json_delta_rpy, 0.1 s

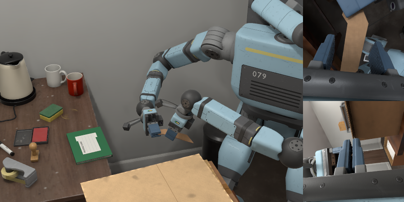R 426 -365 139, 71 70 0, 0 0 -100, 3. L 400 -298 158, 3 -37 -93, -100 -8 0, 62. Camera 1671 349 1226, -72 -42 -55, -50 86 -1

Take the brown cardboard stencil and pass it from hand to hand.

{"right": {"grip": 0.00}, "left": {"position": {"x": -0.2, "y": 0.3, "z": -0.3}}}
